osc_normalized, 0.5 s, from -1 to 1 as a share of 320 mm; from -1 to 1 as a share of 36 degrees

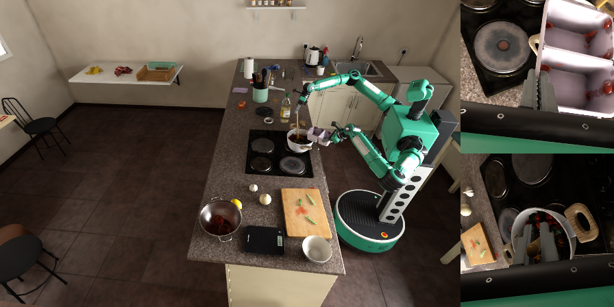R 792 -131 258, 35 52 -78, -1 -83 -56, 9. L 584 201 263, 60 -34 -72, -41 -91 8, 2. Base. Camera 833 1633 1305, 21 -73 -65, -97 -25 -3

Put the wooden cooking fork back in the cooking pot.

[-0.093, 0.035, -0.022, 0.057, -0.010, 0.071, 0.99, -0.001, -0.002, 0.001, 0.000, 0.000, 0.000, 1.00, 0.000, 0.000, 0.000]
